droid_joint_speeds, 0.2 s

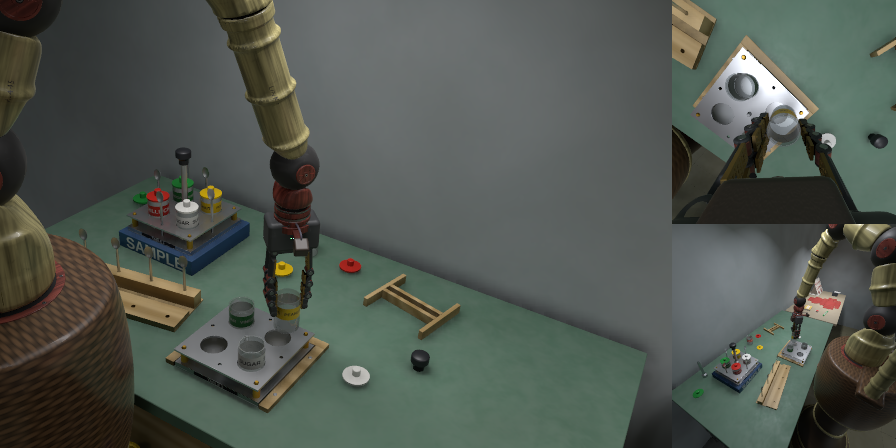R joints 19 20 40 100 1 20 -76, 482 -151 131, 1 0 -100, 83 -55 1, 47. Torso joints 384. Base. Camera -297 -838 896, 69 52 -50, 64 -77 8

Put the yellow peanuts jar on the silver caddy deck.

[-0.04, -0.05, 0.09, 0.11, -0.04, -0.18, 0.22, 0.67, 0.000, 0.000, 0.000, 0.00]
